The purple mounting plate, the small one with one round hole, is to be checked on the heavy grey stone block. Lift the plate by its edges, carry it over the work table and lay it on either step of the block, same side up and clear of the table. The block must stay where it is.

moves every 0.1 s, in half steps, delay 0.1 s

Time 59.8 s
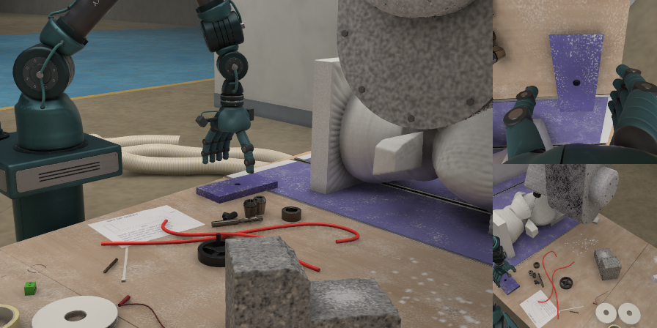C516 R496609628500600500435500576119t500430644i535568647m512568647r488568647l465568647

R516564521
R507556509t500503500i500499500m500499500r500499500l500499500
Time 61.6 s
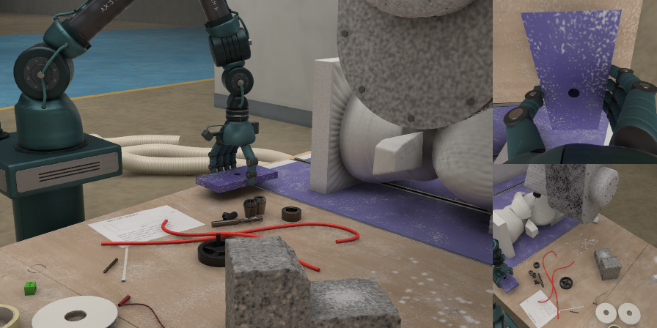C516 R499616632500600500435500576092t500443645i535553647m512553647r488553647l465553647

R500446500
R500468500
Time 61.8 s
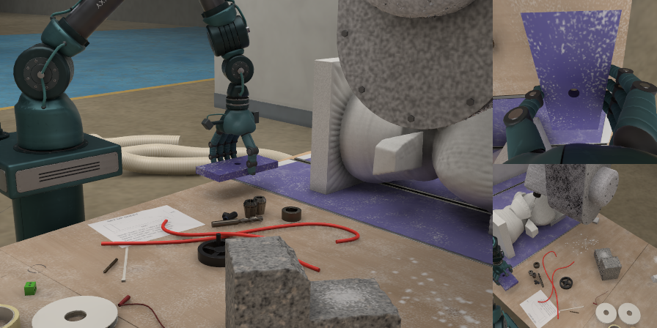C516 R499609632500600500435500576092t500443645i535553647m512553647r488553647l465553647

hold
hold
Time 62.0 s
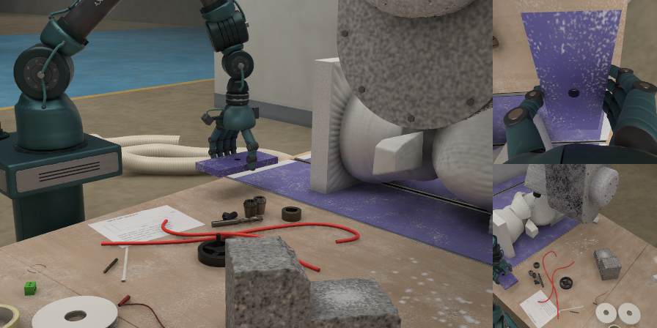C516 R499607632500600500435500576092t500443645i535553647m512553647r488553647l465553647

hold
hold
R499486486
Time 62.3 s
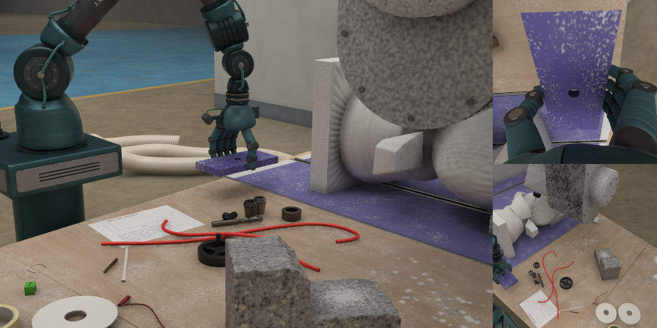C516 R499607632500600500435500576092t500443645i535553647m512553647r488553647l465553647

R497478466500502500500
R494468438500504500500
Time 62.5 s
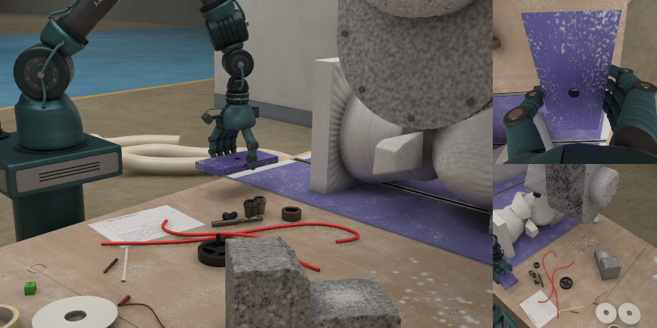C516 R499606630500600500435500576092t500443645i535553647m512553647r488553647l465553647

R492460418500506500500
R492452402500508500500
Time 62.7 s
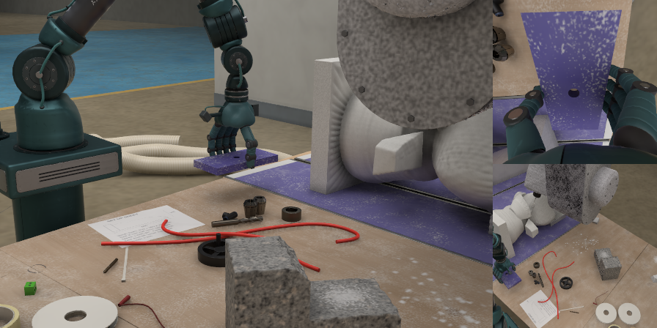C516 R498602621500600500437500578092t500443645i535553647m512553647r488553647l465553647

R492448394500510500500
R491448390498512500500
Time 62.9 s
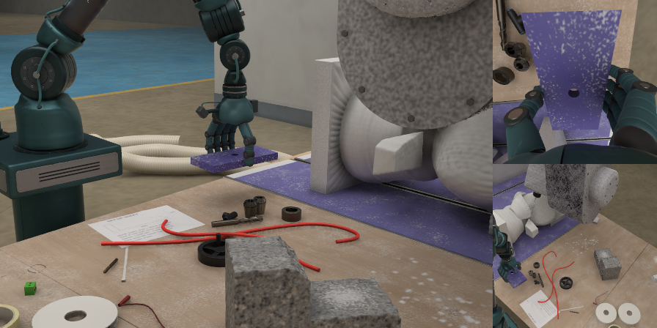C516 R497599613500600500439500579092t500443645i535553647m512553647r488553647l465553647

R491446388498512500500
R491448390500512500500
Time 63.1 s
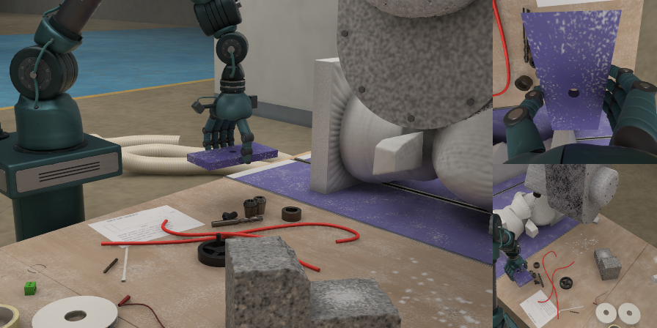C516 R496594602500600500442500582092t500443645i535553647m512553647r488553647l465553647

R493450390500514500500
R495452390498514500500
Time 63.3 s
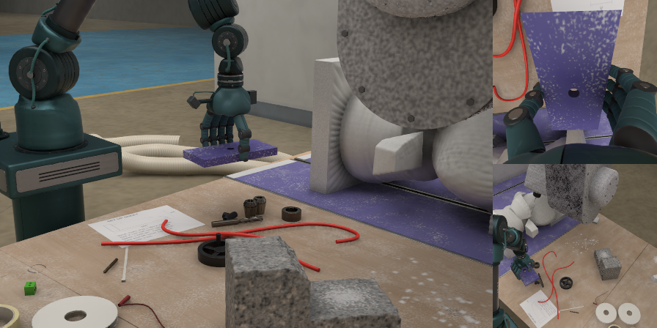C516 R495589591500600501446499584092t500443645i535553647m512553647r488553647l465553647

R497454388498516500500
R497454386498516500500
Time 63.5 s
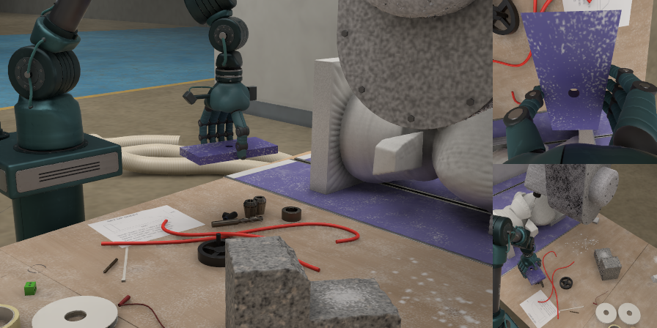C516 R494585580500600500450500587092t500443645i535553647m512553647r488553647l465553647

R497458386498516500500
R499460386498516500500
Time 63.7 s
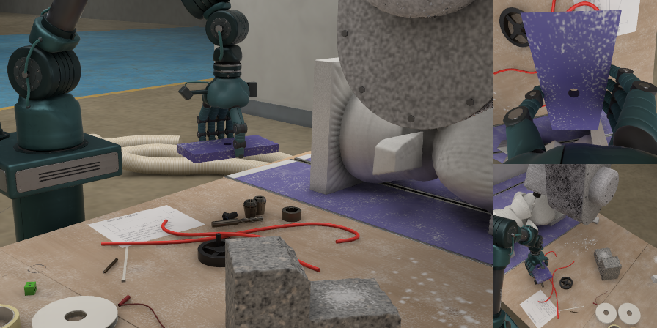C516 R494581568500600500455500589092t500443645i535553647m512553647r488553647l465553647

R501462385500514500500
R503462383500514500500
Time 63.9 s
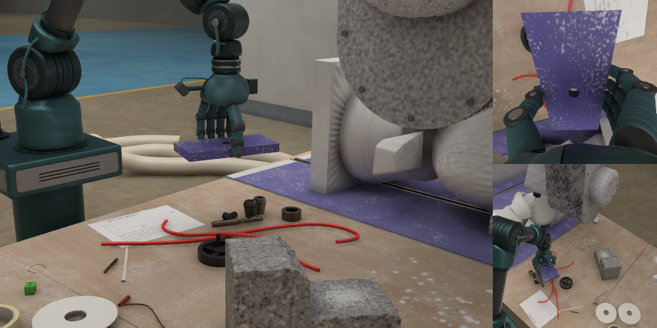C516 R494577557500600500460500592092t500443645i535553647m512553647r488553647l465553647

R503466383498516498500
R505468385498516498500
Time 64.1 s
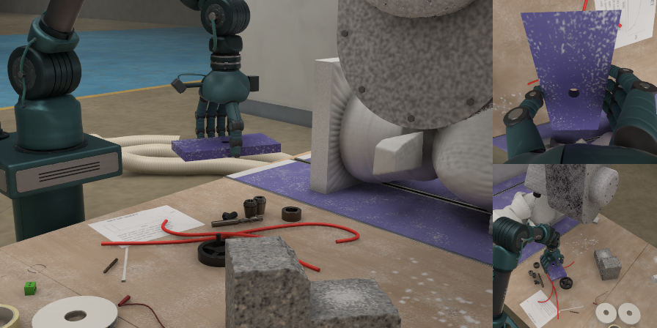C516 R494574545500600500464499593092t500443645i535553647m512553647r488553647l465553647

R507472383498516500500
R510476380500514500500
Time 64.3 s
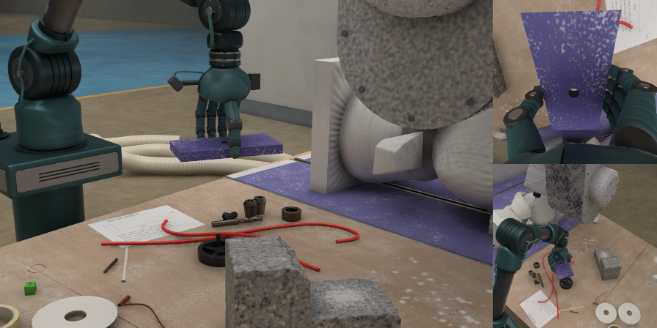C516 R494572534500600500470500595092t500443645i535553647m512553647r488553647l465553647

R512480380498514500500
R515484382498512500500
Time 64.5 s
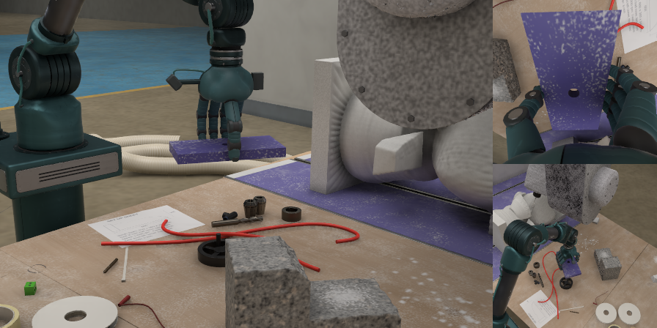C516 R495570521500600500475500597092t500443645i535553647m512553647r488553647l465553647

R517486384498512500500
R518492380498512498500
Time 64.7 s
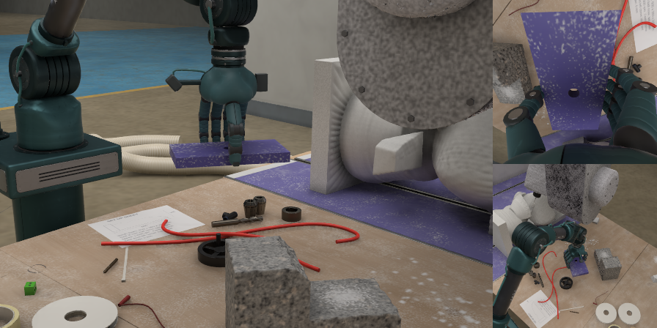C516 R496569510499600500479500598092t500443645i535553647m512553647r488553647l465553647

R521496383498510498500
R523498381500508500500
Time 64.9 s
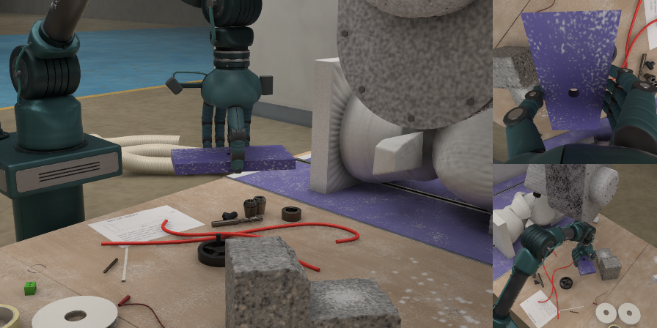C516 R498568498500600500483500598092t500443645i535553647m512553647r488553647l465553647

R523498383500506500500
R523498383
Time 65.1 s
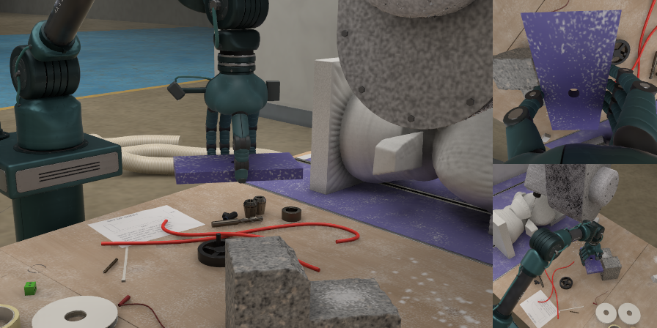C516 R500569486499600500485499599092t500443645i535553647m512553647r488553647l465553647

R525500387
R522508397
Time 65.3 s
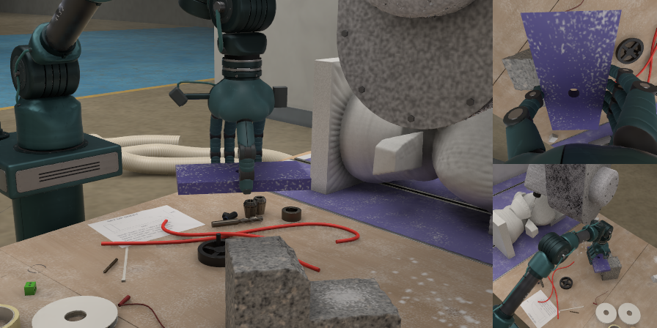C516 R502569474499600501486499599092t500443645i535553647m512553647r488553647l465553647

R520518412
R517528424
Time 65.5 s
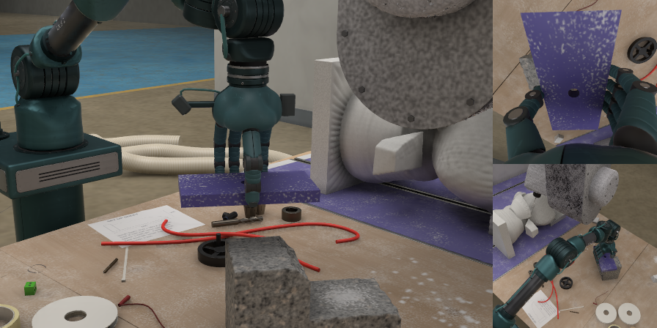C516 R504571464499600501486499599092t500443645i535553647m512553647r488553647l465553647

R515548444
R511560465
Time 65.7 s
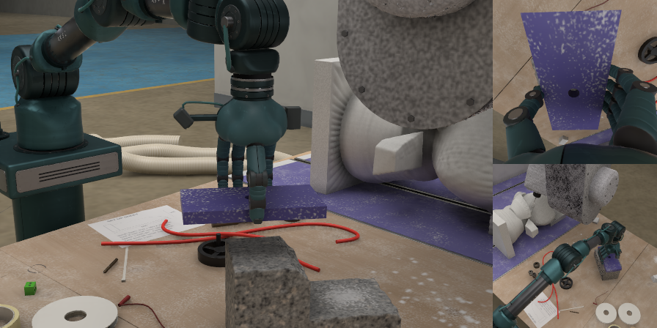C516 R506574457500600501486499599092t500443645i535553647m512553647r488553647l465553647

R508554481
R505536491
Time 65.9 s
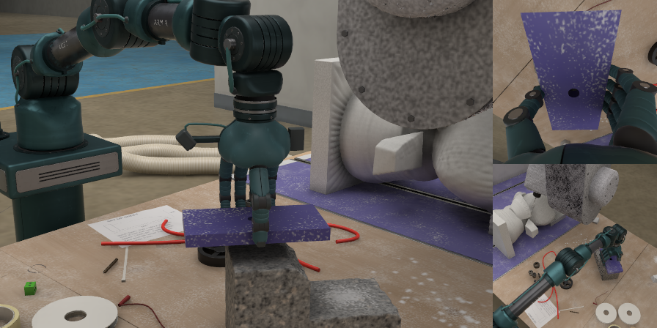C516 R507582454500600500486500599092t500443645i535553647m512553647r488553647l465553647

R504522496
R502514498
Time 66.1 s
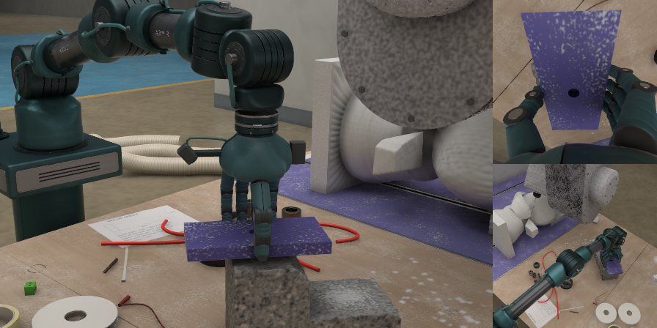C516 R507585453500600500486500599092t500443645i535553647m512553647r488553647l465553647

hold
R500496500
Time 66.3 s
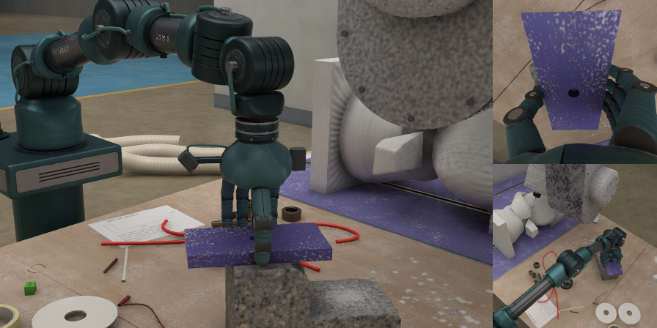C516 R507587453500600500486500599092t500443645i535553647m512553647r488553647l465553647

R500496500
hold
R500502500t500534498i500485500m500484500r500484500l500484500
Rt500516500i500493500m500493500r500493500l500493500
Rt500499500i500500501m500501500r500501500l500501500
Ri500501500
Rm500501500r500501500l500501500
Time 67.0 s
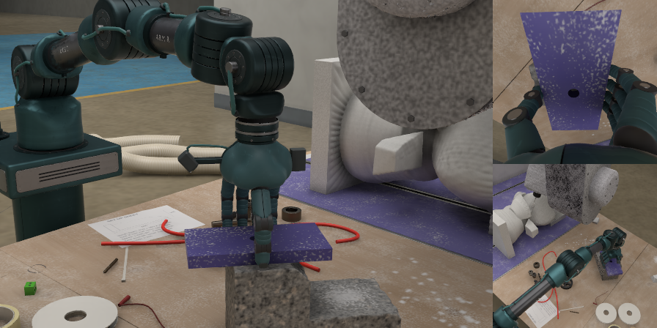C516 R507587453500600500486500599095t500441645i535554647m512554647r488554647l465554647

Rt500500501i500501500
Rt500499500i500502500m500502500r500502500l500502500
Rt500495500i500506500m500506500r500506500l500506500
Rt500492499i500508500m500509500r500509500l500509500
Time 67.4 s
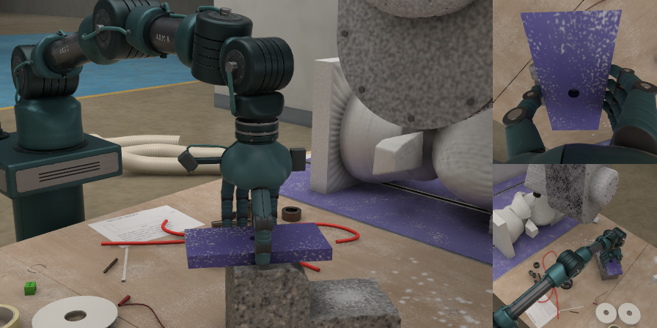C516 R507587453500600500486500599098t500439645i535556647m512556647r488556647l465556647

Rt500494500m500506500r500506500l500506500
Rt500497500
